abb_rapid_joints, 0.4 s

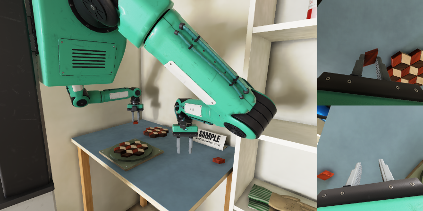R joints 43 28 -80 98 -131 88 20, 458 -96 80, -6 -7 -100, -76 65 0, 42. L joints 12 34 -8 84 35 -92 51, 534 468 78, 1 1 -100, 75 -67 0, 28. Torso joints 898. Camera -93 -607 452, 60 77 -21, 79 -62 0
T_ROB_R: MoveAbsJ [43.2,27.7,-79.6,98.0,-130.9,88.1,19.5], vmax, fine, tool0;
T_ROB_R: g_MoveTo 41.8;
T_ROB_L: MoveAbsJ [11.9,34.4,-7.8,84.2,34.6,-92.1,51.3], vmax, fine, tool0;
T_ROB_L: g_MoveTo 27.8;
Set_torso [897.6];

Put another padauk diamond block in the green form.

T_ROB_R: MoveAbsJ [49.8,26.9,-83.1,88.4,-127.0,85.8,-5.6], vmax, fine, tool0;
T_ROB_L: MoveAbsJ [1.7,28.5,-8.2,101.2,28.4,-97.4,68.4], vmax, fine, tool0;
T_ROB_L: g_MoveTo 0.0;
